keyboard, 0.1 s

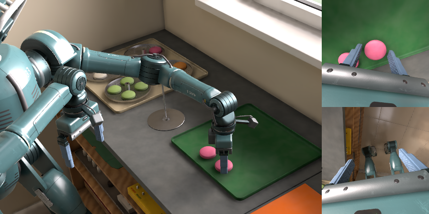R -271 830 1072, 0 100 0, -55 0 -84, 110. L 100 1035 1228, -1 100 -1, -11 -1 -99, 64. Base. Camera 1824, -5 55 83, 100 9 0

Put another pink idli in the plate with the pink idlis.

-
